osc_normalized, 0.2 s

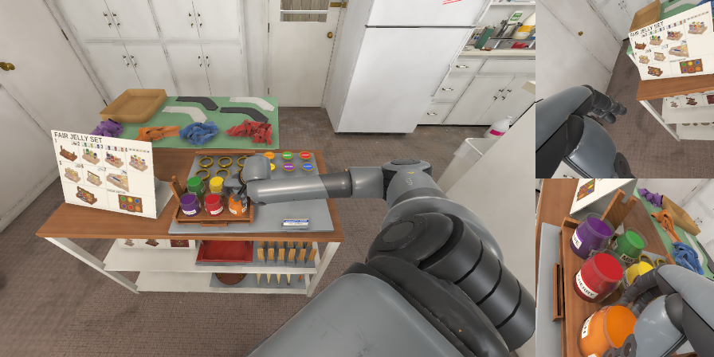R 561 -215 107, -1 -2 -100, 96 28 -2, 53, tips 17 10 124, 27 80 125, 6 79 125, -14 43 57. L 416 421 445, 0 0 -100, -100 0 0, 96, tips 17 13 122, 29 -106 123, 6 -107 125, -18 -107 121. Base. Head -35 46. Camera 116 -46 692, 57 -40 -72, -57 -82 0

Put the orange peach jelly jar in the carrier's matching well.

[-0.001, 0.003, -0.011, 0.008, 0.009, 0.000, -0.13, 0.000, -0.051, 0.000, 0.000, 0.025, 0.000, 0.000, 0.025, 0.000, 0.000, 0.000, 0.000, 0.000, 0.000, 0.000, 0.000, 0.000, 0.000, -1.00, 0.000, 0.000, 0.000, 0.000, 0.000, 0.000, 0.000, 0.000, 0.000, 0.000, 0.000, 0.000, 0.000, 0.000, 0.000, 0.000, 0.000]
